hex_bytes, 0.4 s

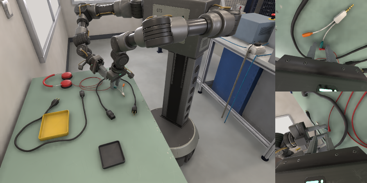R -182 527 870, 68 47 -56, -36 88 30, 26. L -138 572 836, -23 96 19, -64 0 -77, 30. Base. Camera 589, 0 59 80, 100 0 0

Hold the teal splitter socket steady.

800800800800800800C3680280981A8088067FFFF2800800800
